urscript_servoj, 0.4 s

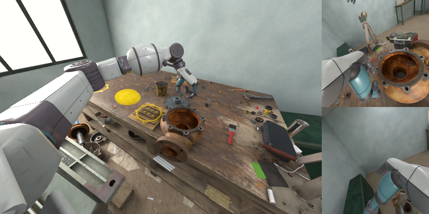R joints 20 124 22 121 -120 93 -10, 671 -525 540, 81 -26 -52, -30 -95 0, 119, tips 21 -14 152, 30 130 154, 6 130 155. L joints 115 49 -81 84 120 -80 -56, 755 216 222, -9 1 -100, 2 100 1, 11, tips 24 -35 133, 26 -79 135, 8 -55 93. Torso joints 425. Base. Head 32 38. Camera 213 46 571, 67 42 -61, 53 -85 0
servoj([0.3478, 2.1681, 0.3825, 2.1095, -2.0918, 1.6171, -0.1765]) # right
rq_move(0) # right
set_thumb([0.021, -0.014, 0.152]) # right
set_index([0.030, 0.130, 0.154]) # right
set_middle([0.006, 0.130, 0.155]) # right
servoj([2.0073, 0.8508, -1.4080, 1.4578, 2.0967, -1.3990, -0.9709]) # left
rq_move(230) # left
set_thumb([0.024, -0.035, 0.133]) # left
set_index([0.026, -0.079, 0.135]) # left
set_middle([0.008, -0.055, 0.093]) # left
set_torso([0.425])
set_base([0.000, 0.000, 0.0000])
set_head([0.5642, 0.6610])

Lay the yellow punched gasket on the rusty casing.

servoj([0.3475, 2.1697, 0.3831, 2.1082, -2.0908, 1.6184, -0.1762]) # right
servoj([1.9881, 0.9796, -1.3767, 1.4388, 2.1067, -1.4826, -1.1081]) # left
rq_move(234) # left
set_thumb([0.024, -0.037, 0.133]) # left
set_index([0.026, -0.080, 0.135]) # left
set_middle([0.008, -0.054, 0.093]) # left
set_base([0.000, 0.000, -0.0001])
